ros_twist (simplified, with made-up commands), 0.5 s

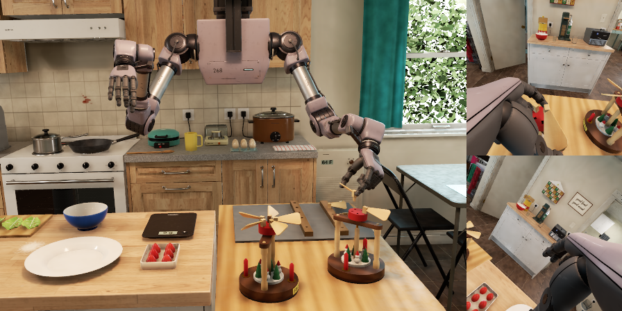R 550 -320 1351, 25 4 -97, 95 16 26, 96, tips 15 -12 123, 26 105 124, 5 106 125, -16 106 122, -40 102 103. L 620 334 1098, 16 -61 -78, -94 -33 7, 47, tips 15 -4 124, 24 -90 125, 5 -44 67, -12 -41 60, -27 -39 55. Base. Camera 1889 -34 1485, -98 1 -21, 2 100 -2

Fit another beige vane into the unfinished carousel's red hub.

right_twist: {linear: {x: 0.000, y: 0.000, z: 0.000}, angular: {x: 0.00, y: 0.00, z: 0.00}}
right_gripper: {position: 0.096}
right_thumb: {thumb_x: 0.000, thumb_y: 0.000, thumb_z: 0.000}
right_index: {index_x: 0.000, index_y: 0.000, index_z: 0.000}
right_middle: {middle_x: 0.000, middle_y: 0.000, middle_z: 0.000}
right_ring: {ring_x: 0.000, ring_y: 0.000, ring_z: 0.000}
right_little: {little_x: 0.000, little_y: 0.000, little_z: 0.000}
left_twist: {linear: {x: 0.003, y: 0.003, z: -0.020}, angular: {x: 0.00, y: 0.00, z: 0.01}}
left_gripper: {position: 0.032}
left_thumb: {thumb_x: 0.000, thumb_y: 0.000, thumb_z: 0.000}
left_index: {index_x: 0.000, index_y: 0.000, index_z: 0.000}
left_middle: {middle_x: 0.000, middle_y: 0.000, middle_z: 0.000}
left_ring: {ring_x: 0.000, ring_y: 0.000, ring_z: 0.000}
left_little: {little_x: 0.000, little_y: 0.000, little_z: 0.000}
cmd_vel: {linear: {x: 0.001, y: 0.000}, angular: {z: 0.000}}
